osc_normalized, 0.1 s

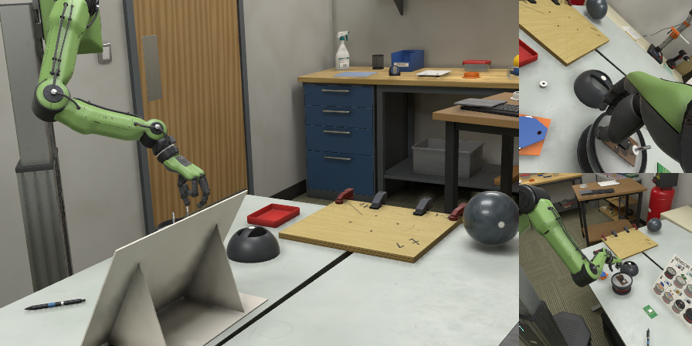R 333 -421 880, 1 0 -100, 78 -63 1, 29, tips 15 25 124, 24 68 125, 7 69 125, -10 40 66. Base. Camera 133 -2298 1446, 20 95 -25, 97 -22 -5

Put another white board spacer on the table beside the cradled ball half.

[-0.085, -0.097, 0.033, -0.004, 0.003, -0.047, 0.40, 0.000, 0.000, 0.000, 0.000, 0.000, 0.000, 0.000, 0.000, 0.000, 0.000, 0.000, 0.000, 0.000, 0.000, 0.000]
